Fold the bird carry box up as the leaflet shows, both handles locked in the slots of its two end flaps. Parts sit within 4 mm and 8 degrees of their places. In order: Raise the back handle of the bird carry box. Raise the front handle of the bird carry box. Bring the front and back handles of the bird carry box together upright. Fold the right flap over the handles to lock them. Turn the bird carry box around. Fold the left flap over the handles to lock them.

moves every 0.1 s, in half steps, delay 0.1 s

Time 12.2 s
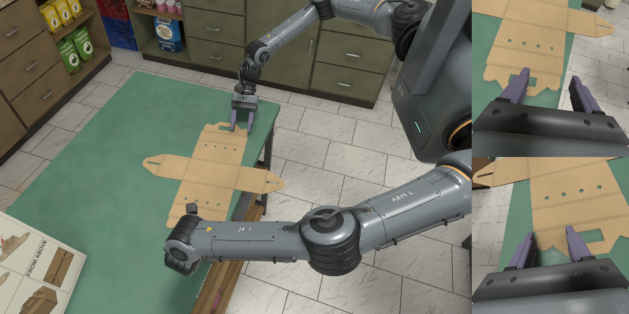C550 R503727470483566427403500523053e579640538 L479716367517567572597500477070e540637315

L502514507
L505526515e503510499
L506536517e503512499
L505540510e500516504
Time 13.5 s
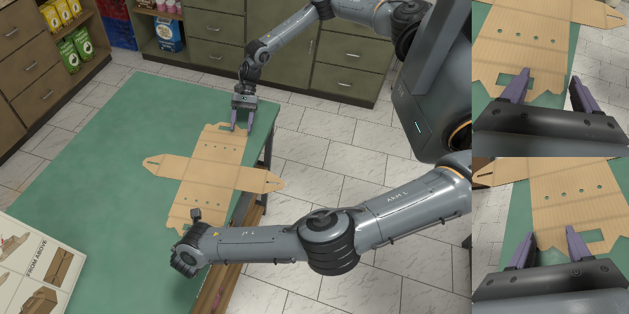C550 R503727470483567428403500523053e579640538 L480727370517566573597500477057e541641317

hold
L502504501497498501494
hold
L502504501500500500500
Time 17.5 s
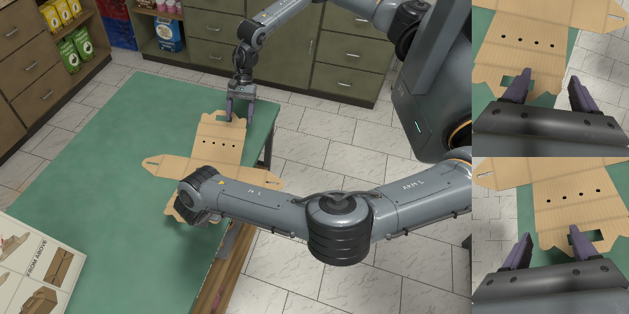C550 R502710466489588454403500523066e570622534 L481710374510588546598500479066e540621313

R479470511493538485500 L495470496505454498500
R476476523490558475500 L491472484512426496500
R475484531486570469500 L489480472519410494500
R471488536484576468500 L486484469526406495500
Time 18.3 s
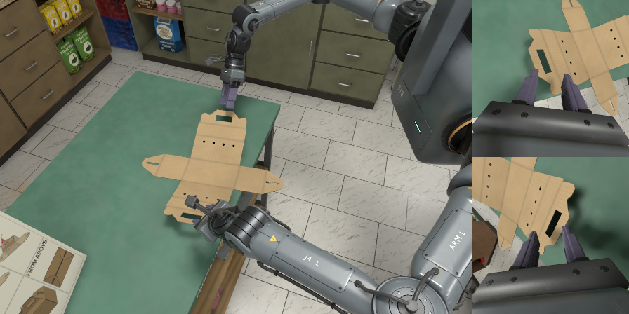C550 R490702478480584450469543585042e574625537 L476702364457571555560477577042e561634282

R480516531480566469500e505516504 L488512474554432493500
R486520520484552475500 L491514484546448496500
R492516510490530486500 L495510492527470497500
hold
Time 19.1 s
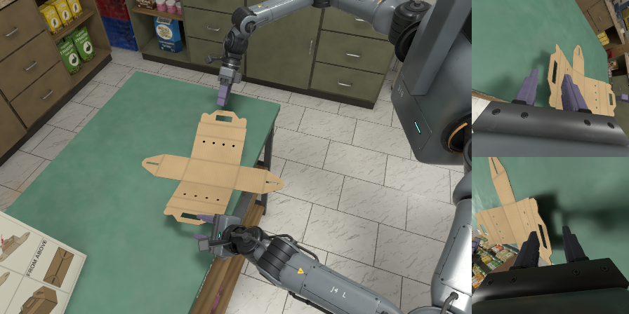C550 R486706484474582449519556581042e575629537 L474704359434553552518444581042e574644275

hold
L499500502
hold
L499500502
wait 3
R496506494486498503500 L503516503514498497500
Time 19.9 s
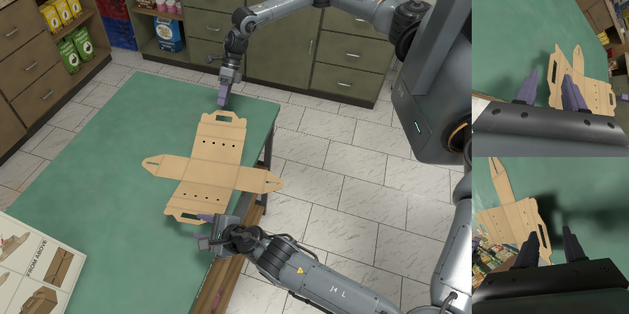C550 R487706484474582449519556581042e575629537 L473704360434553552519444581042e574645275

R490514486472498506500 L503530508530498494500
R493522478465500508500 L508534518535500492500
R493522467465500508500 L508526529535500492500
R491522462465500508500 L508522535537498493500e498532516
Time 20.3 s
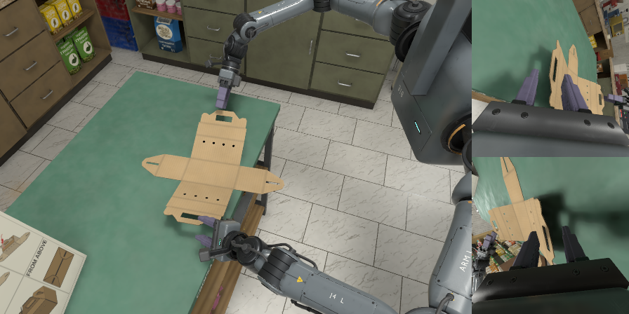C550 R485710480471569433516572568042e577636537 L475710363436545562515428567042e575651277

R490520458465500508484 L508522540536500495484
R493520461467502507500 L508520540532500495500
R494516466474502507500 L509516533526500493500
R496508481485500505500 L506508519515500495500
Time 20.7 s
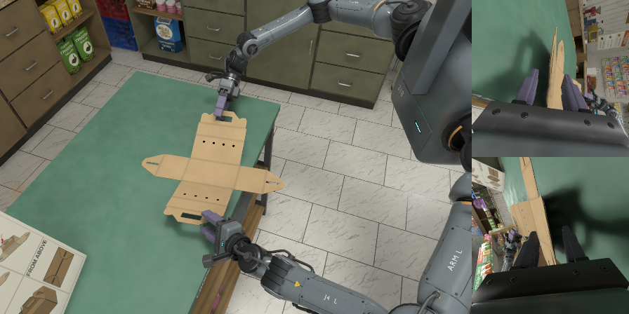C550 R483713472469551420512586550042e576643535 L476714370437532571511413549042e574657280

L500502506504500500500
L498500499
R500500500500500500474 L500500500500500500474
R500500500
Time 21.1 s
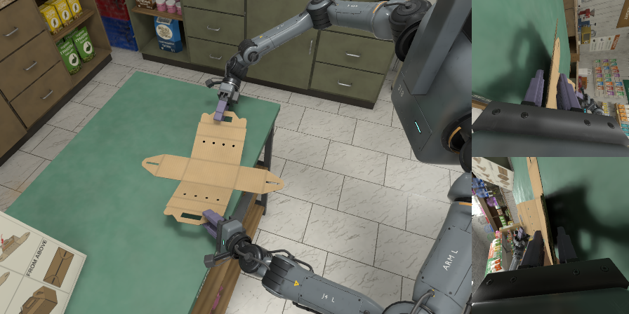C550 R483714470467545417510589544019e576646534 L477715373438528573510410543019e574660282

hold
hold
hold
hold
R498488493514502497500 L503480510484500502500
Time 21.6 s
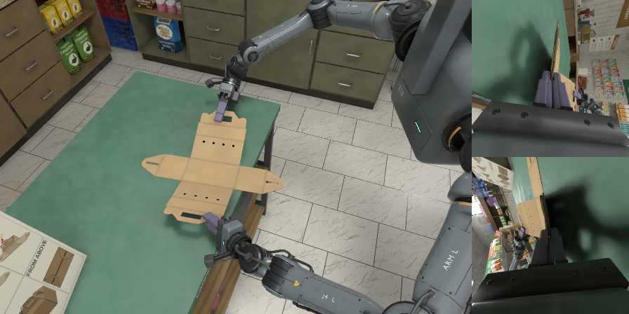C550 R483714470468544416510589544005e576646534 L477715373438528573509410543006e574660282

R496476488528500494500 L504460519469500508500
R494470483535500492500 L503460520465500508500
R496476483535500492500 L504470519463500507500
R498478484535500492500 L506476519463500507500
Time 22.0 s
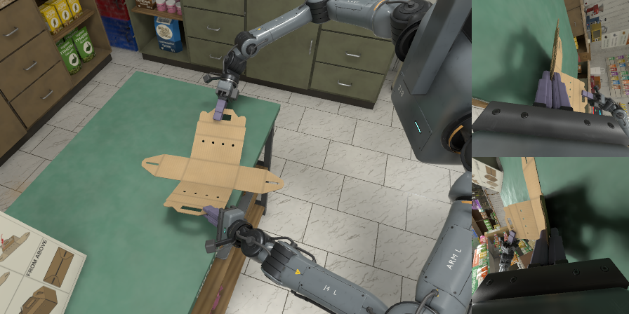C550 R482710468469559425513580558005e574640535 L477709376436538567513419558005e573654280

R498480482535500492500 L506478519465500508500
R496480481538500491500 L505480521466500506500
R497484480538500491500 L504480523464500505500
R496484477537500493500 L503482525463500507500
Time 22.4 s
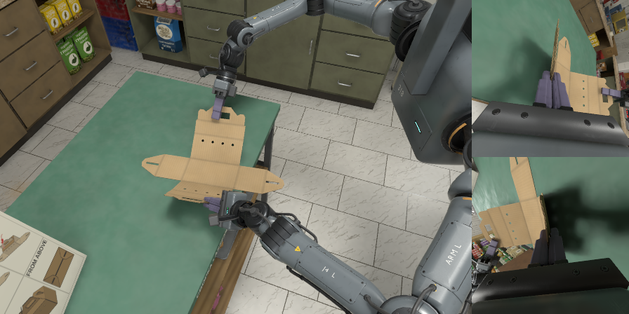C550 R481705464474578444518561577005e567632531 L478704379433551555517439577005e568649281

R495484474535500492500 L505482527463500507500e457478529
R494484470535500492500e443458442 L508484531465500508500
R495486468536500490500 L507486533466500506500
R495490468536500490500 L508488535466500506500
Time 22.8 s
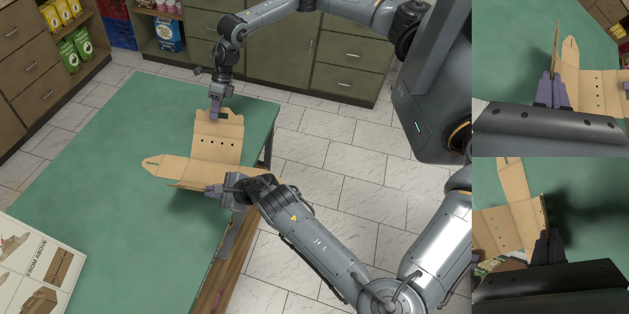C550 R480701460479592467520537591005e557624521 L479699385430560539520464591005e560645287

R496494466535500492500 L507490537464500505500
R495496462535500492500e449462399 L508492540463500507500
R494496459533500491500e453458388 L510494542467500507500
R492496454521500495500e467468406 L510494547481500504500
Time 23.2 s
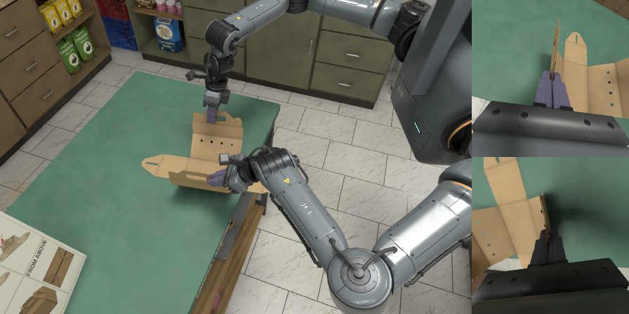C550 R478698452485599497522506597005e543613497 L481695393426564520522494597006e546642304

R491498450e482480435 L510498551
R491506450494500500500e493484463 L512506552505500498500
R491512450486500503500e498492484 L512514547512500496500
R493520452479500505500e500510506 L511522545519502494500
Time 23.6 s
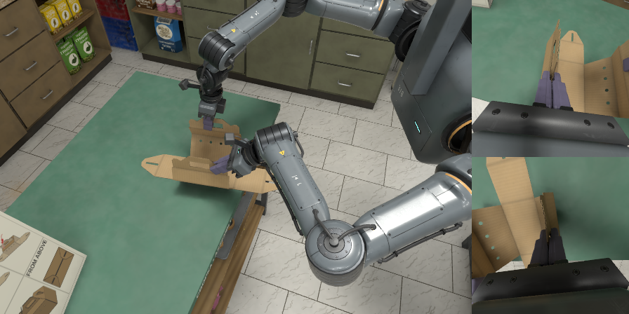C550 R476697444487599502522501598006e540609487 L483694401425564516521499598006e543644313

R493526457474500505500 L512528541524502492500
R496532466469500508500 L511532534531502491500
R497536473463500507500 L508536524536502490500
R499536480460500508500 L508536514538502491500
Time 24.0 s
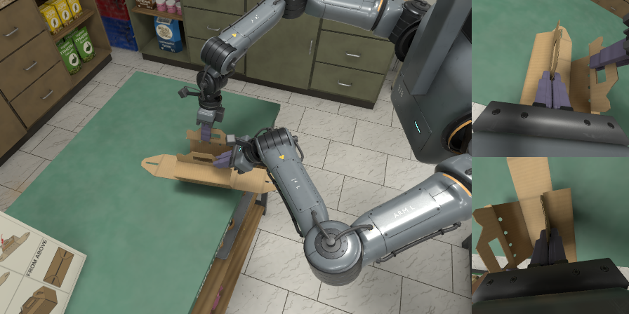C550 R475701436483598486521517596006e541613491 L485699409427563527520483596006e544647312

R500530489463500507500 L505532508535502492500
R502504494 L505520510514502497500
R503478499496500500534 L507510515493502502500
R501462503505500498500 L507506522480502503500
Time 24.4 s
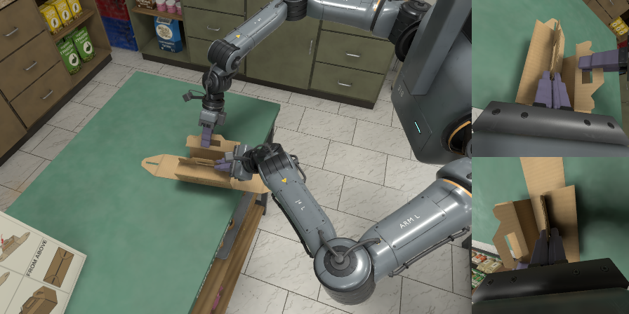C550 R474704433478591465520539590005e545619503 L485705412430560538520465592006e547651308

R502464507510502497540 L505508521477502504500
R502478505507500498540 L503506514486500503500
R502494501503500499540 L502504505496500500500
R501500498500500500539
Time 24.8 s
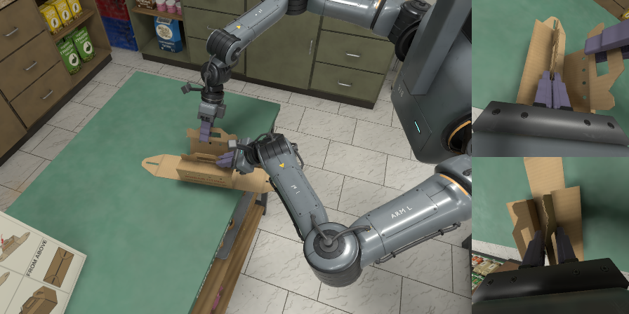C550 R475698435479593470520534592031e545615502 L486705415428562531521478595006e544651315

hold
hold
R500500500
R499494487
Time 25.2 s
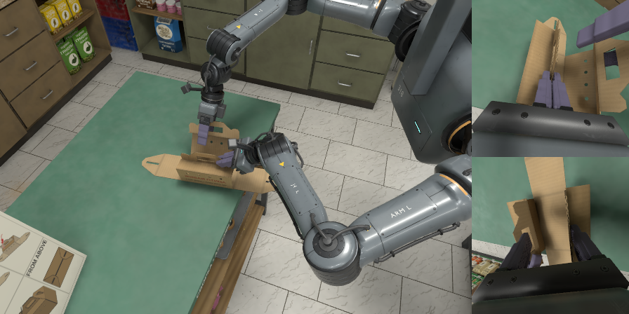C550 R475698434479593470520534592070e544615501 L486705415428562530521478595006e544651315

R494488472
R491486456
R488486446
R488488446
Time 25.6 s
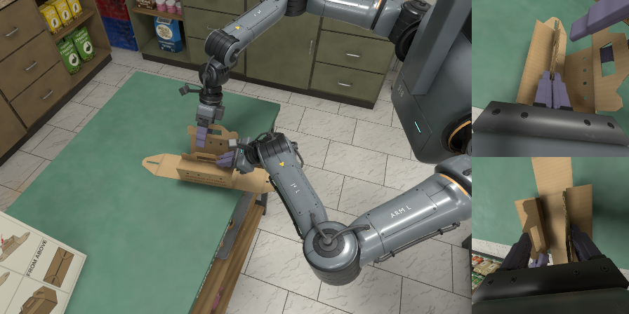C550 R473696429479593470520534592070e543614497 L486705415428562530521478595006e544651315

R490496453503500499490 L501504503
R495518479514500497500 L501500509494500500500
R502540505528500494480 L503494514487500501500
R504542517533500493500 L504492517484500502500
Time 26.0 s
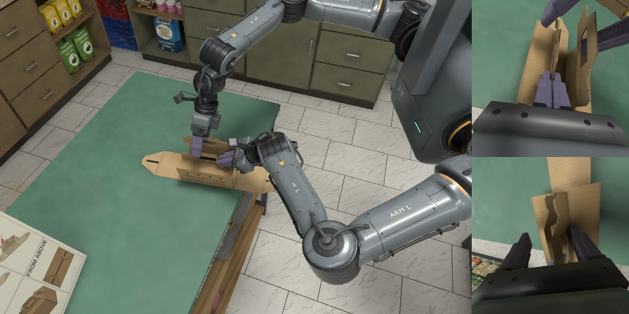C550 R471696420481595474521529593070e539614486 L486705416428563529521480596006e544651316

R504532517531500492483 L504492512484500502500
R503524514528500494500 L501492509484500502500e488498536
R503520510523500496500 L502494507486500503500
R502512505513500499500 L502496507
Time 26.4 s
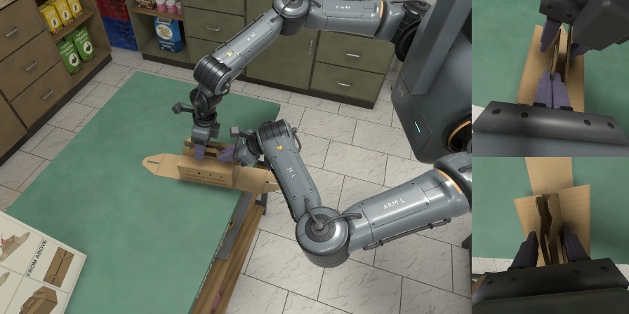C550 R472704423486599499522504598045e537615467 L487702418426564520522495597006e541651326

hold
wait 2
L500500500500500500510
hold
hold
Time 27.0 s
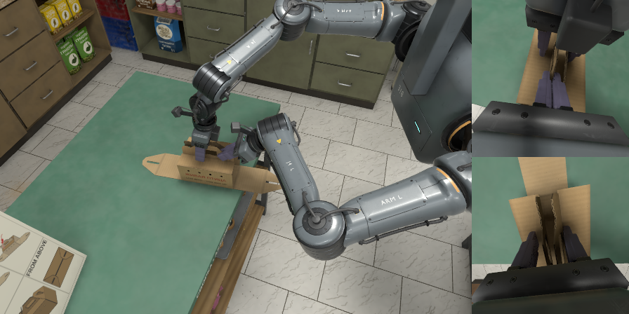C550 R472704424487599503521500598045e537615466 L487702419426564518522497598006e541652327

L500502500
hold
hold
hold
hold
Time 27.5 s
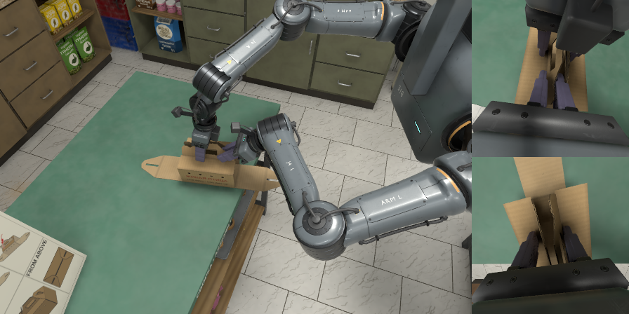C550 R472705424487599503521500598045e537615466 L487702419426564519522497598015e541652327

L504498500
L521486495496500499500
L539476493493500497500
L541474492493500495500
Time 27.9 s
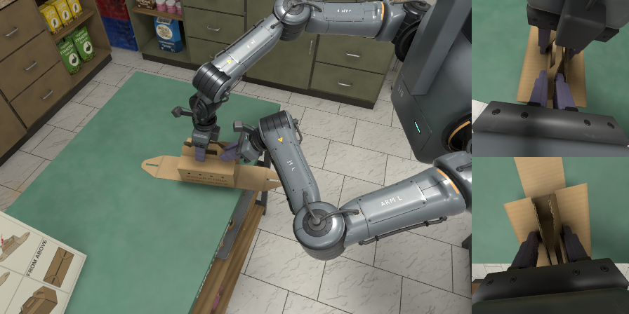C550 R472704424487599503522500598045e537615466 L490700418426565517522498598015e541653328

L534478494498500495500e493494523
L532480495498500493500e469428518
R500502500500500500460 L531480482498504493500e465376497
R500504500500500500460 L530482454496514494500e483386444
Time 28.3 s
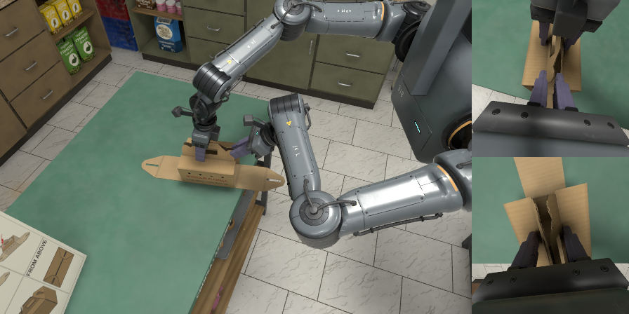C550 R472704424487599503522500598045e537615466 L498695417429568517523499597016e539649332

R500508500500500500460 L531488430496526494500e513436387
L528494421500534496500e549488350
R502504501500500500460 L519498428501532498500e565516358
R502502501500500500471 L509498459500520500500
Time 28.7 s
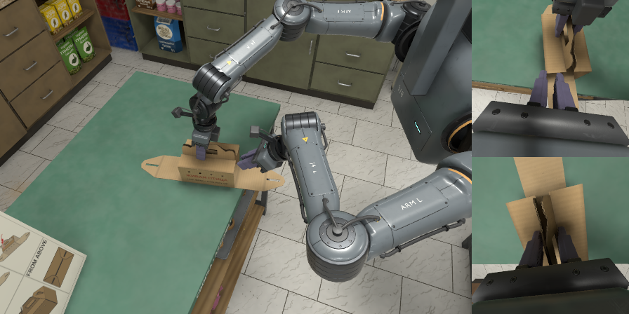C550 R472705424487599502522501598014e537615466 L504693400436571531544500590016e545636304

hold
hold
hold
hold
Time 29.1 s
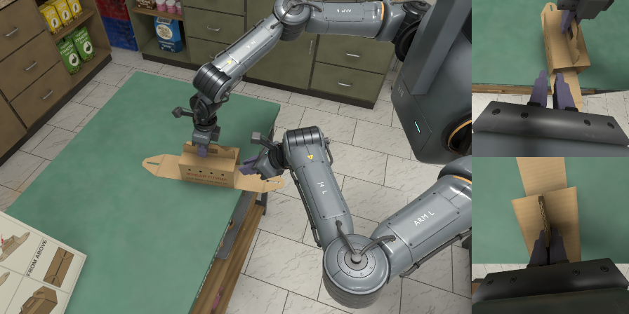C550 R472705424487599502521500598007e537615466 L505693399437571533547500589016e547636300

hold
hold
R499482502500512500500 L513504477502506501506
R500460504500522500500 L528506455503512503500
R502448501500528500500e504468495 L538512435505516504500
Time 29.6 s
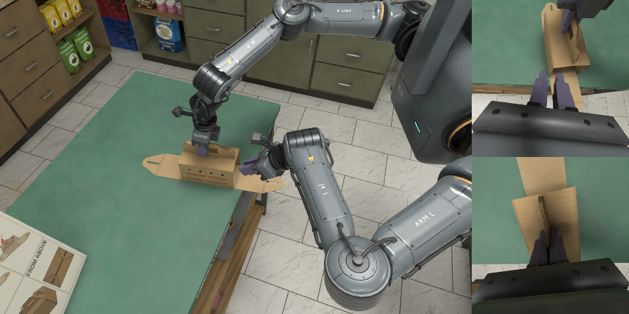C550 R472704425487599503525500597007e537615466 L505693398438570534548500588016e549636297

R502446505502530501500e504464489 L542516430505518504500
R502444507501532498500e507462488 L543522431504520506500
R502448505501534498500e508462484 L543528433506520507500
R502468505500534500500e506470485 L539536436506518507500
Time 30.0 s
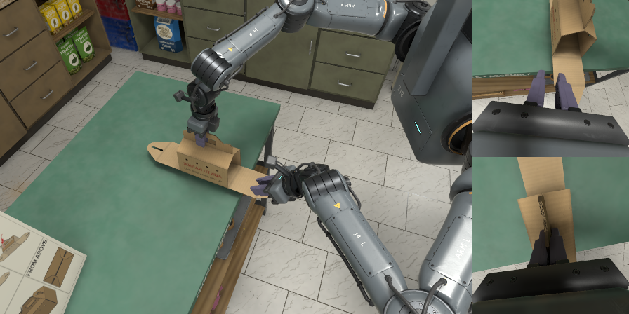C550 R473692425488599506546500589007e538607465 L514696383441567544559499581022e569638276

R502490505500532500500e505480487 L536546439506518507500
R504500506500532500500e502492488 L529558451506520507500
R504498506500532500500 L521568463505520508500
R502500505502528501500e501498487 L510578480505518508500
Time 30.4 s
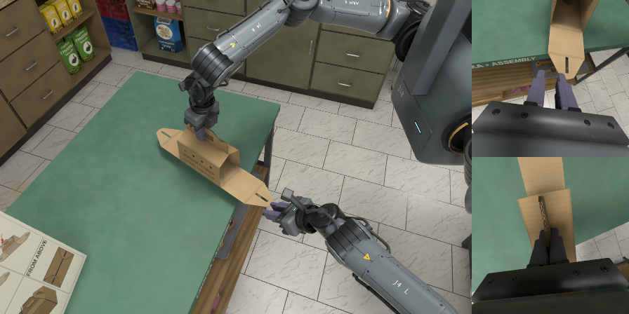C550 R474688426490599509567500574007e539602462 L522706370445563555570499572022e590638265

R503500503502522501500 L501580496506516507500
R502500501500512500500 L488562515504510506500
L475542531501504503500
R499500502 L467522543
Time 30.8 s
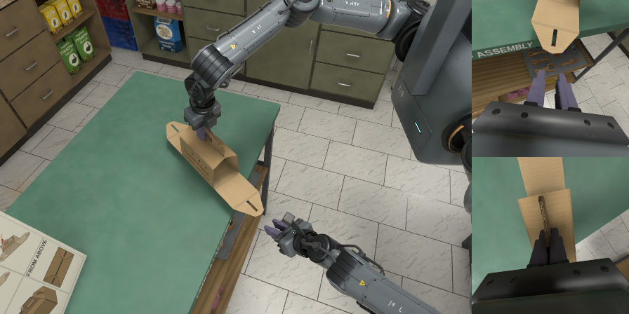C550 R474688427491599511578500562007e539602461 L523722368448557564578500563022e590644266

R499504502500500500500 L464506544
R500528500e497510497 L473500531
R501554498e495524496 L485494518
R503564499 L489472513502500501500
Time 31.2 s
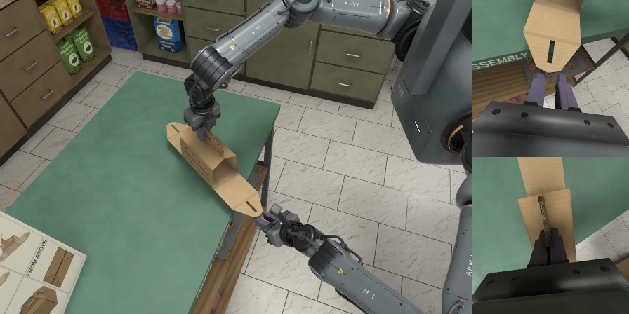C550 R474690427492599511579500562007e539603460 L516725377449557564578500563022e582650272

R501560498 L483446521503500503500e487482499
R498548499 L477434527505500504500e481480504
R497538501 L475436533507500505500
R501526503 L472440534510500508500
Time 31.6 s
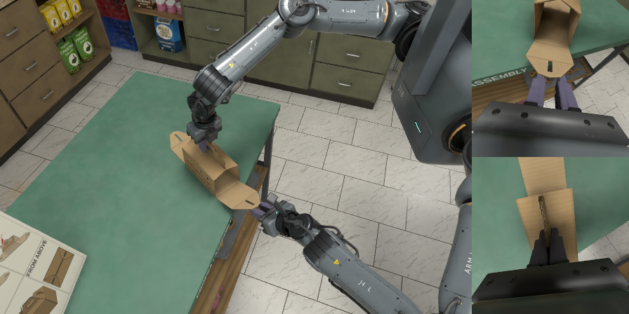C550 R474703427492599511579500562007e538610460 L512715381448555565578500563022e579647273

R503514503 L470442540513500511500
L466446545515500512500
L463454546515500512500
R503504503 L463464546515500512500
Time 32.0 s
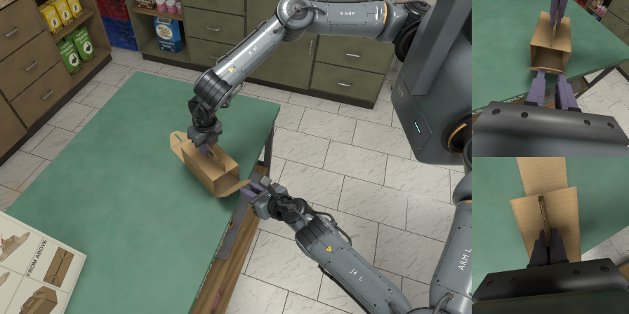C550 R474706427492599510579500562007e538612460 L505703390444545570578500563022e575648275

L464474544514500509500
L468482539509500505500
L475488531
L487494518
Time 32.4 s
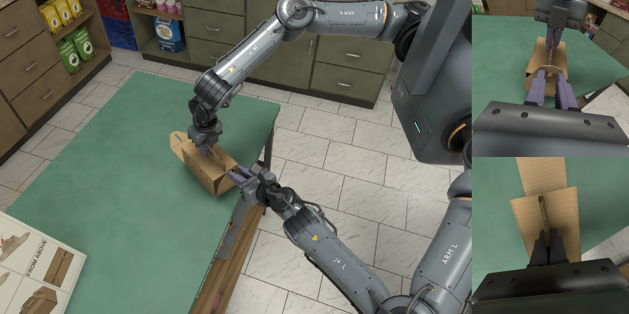C550 R474706427492599510579500562007e537612460 L497696400441534573578500563022e567652283

hold
hold
hold
hold
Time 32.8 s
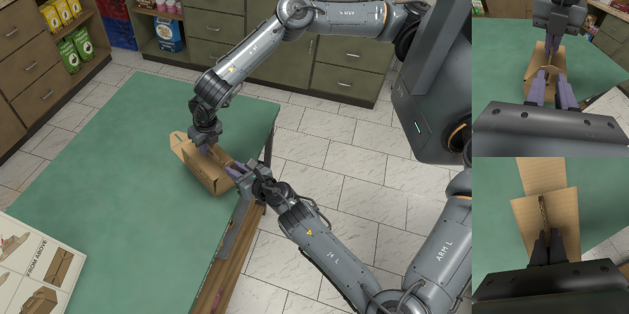C550 R474706427492599510579500562007e537612460 L495695402441534573578500563022e566652284

L500500500
hold
L501500498
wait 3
R503502503 L492502510
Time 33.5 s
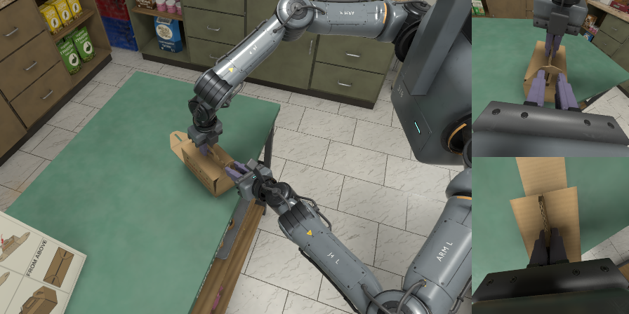C550 R474706427492599510579500562007e537612460 L495695402441534573578500563022e567652283

R505502504 L485502518500502500500
L484496520
L487494517
L487494517
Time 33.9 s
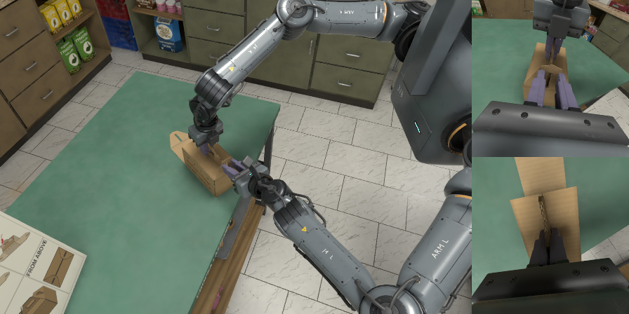C550 R475706428492599510579500562007e537612461 L493695405442534574579500562022e564652286

L487496518e483496517
L487500518
L487500517
L491502514
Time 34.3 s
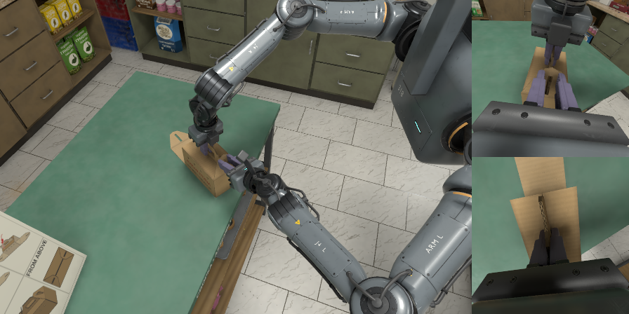C550 R475706428492599510579500562007e537612461 L490694408442534574579500562022e561652289

L491500514
L491502512
L492502510
L495504507
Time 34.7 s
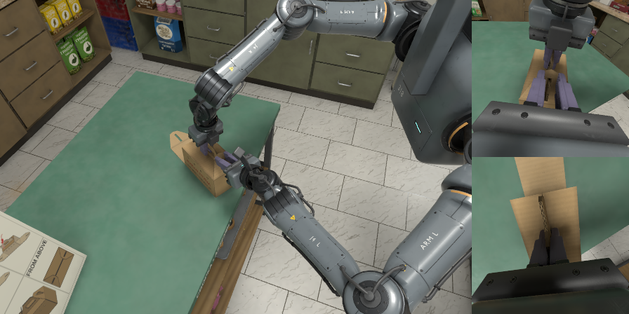C550 R475706428492599510579500562007e537612461 L488695411442534574578500562021e559653292

L498504506
hold
L499502504
hold
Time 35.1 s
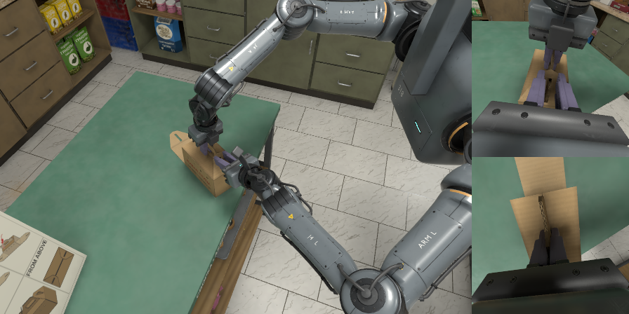C550 R475706428492599510579500562007e537612461 L487695412442534574578500562021e558653293

hold
R500502500 L515488482
R498498499500498500500 L531480463
R495476496500484500500 L545488442496500499500
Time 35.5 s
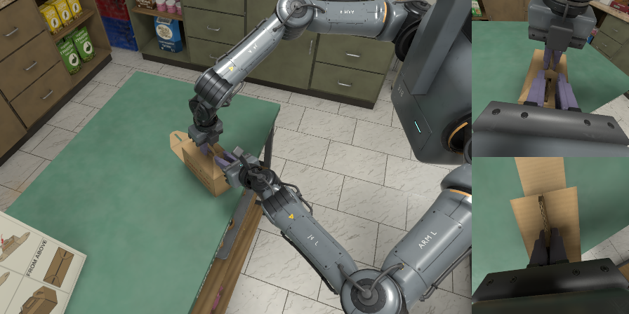C550 R475706428492599510579500562007e537612461 L488694411442534574578500562022e559653291

R494448493500466500500 L553502435493500495500
R492434493500452500500 L553510433492500493500
R493440491500444500500 L553512433492500493500
R494464489500434500500 L555516433493500495500
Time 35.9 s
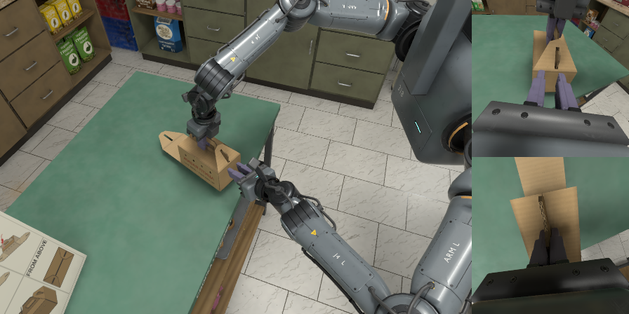C550 R473697427489599508562500578007e538605462 L499694397443539572578500562022e569648279

R496488488500426500500 L555520433493500495500
R499500487500418500500 L555524435492500493500
R500500483500412500500e501496515 L550528436492500493500
R500498483500410500500 L549536438492502493500
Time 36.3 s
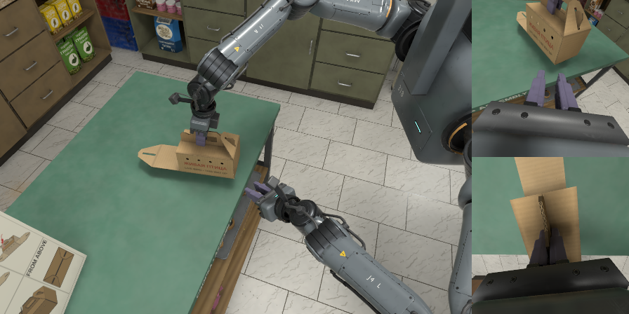C550 R473692424487599501511500599007e540599465 L511698382444546569578500563022e583642269

R504500484498408499500e501496513 L546544441492502493500
R508500486498408499500e501498513 L541552449493500495500
R509500486499410502500e498504510 L532556461493500495500
R511500487499410502500e500498504 L523556473493500495500
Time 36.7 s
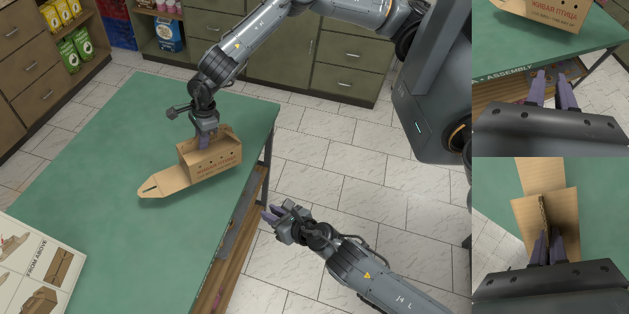C550 R473692420489599492445501583007e540599467 L521707369447552567578500562022e594639264

R514500490500408500500e500500500 L513552482495500496500
R515498493500408500500e500500496 L508546490497500497500
R517500496498410499500e498502493 L504536495497500497500
R515500499498410499500e499504491 L501520498
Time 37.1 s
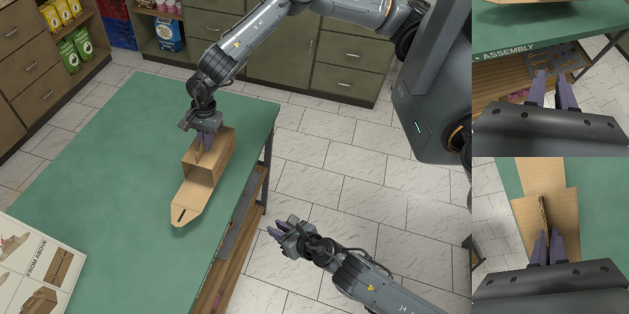C550 R476692418496599487404500529007e540598468 L525719365449556565578500562022e595641264

R516500502500414500500e499504487
R516500504500424500500e499500485
R511500504500434500500 L497500501
R509500505500448500500 L492500510
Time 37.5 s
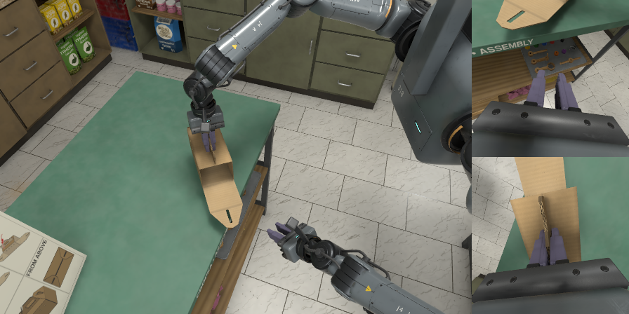C550 R480692418505599486406500466007e540599465 L525721364449557564578500562022e595641264

R507500505500460500500 L485502518
R503500503500476500500 L479514528
L472524534e457526524
L467520543e451526528
